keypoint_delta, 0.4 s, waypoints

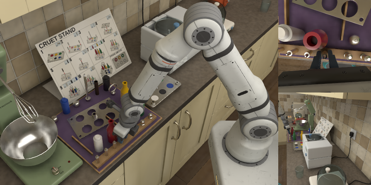R -52 967 720, -17 98 11, 54 0 84, 19. Base. Camera 1011, 1 70 71, 100 -1 0

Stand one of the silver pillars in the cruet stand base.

R500494500506499509494499490 B500500500
